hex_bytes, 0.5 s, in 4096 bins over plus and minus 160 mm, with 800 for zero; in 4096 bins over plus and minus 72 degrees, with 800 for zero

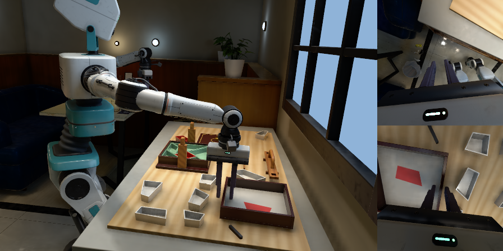R 135 474 866, 0 100 0, -98 0 20, 30. L -245 336 1757, 1 100 0, 40 0 -92, 28. Base. Camera 519, 1 27 96, 100 -4 0

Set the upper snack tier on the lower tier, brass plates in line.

80780282D8047FB800FFF800800800800800800C7E800800800
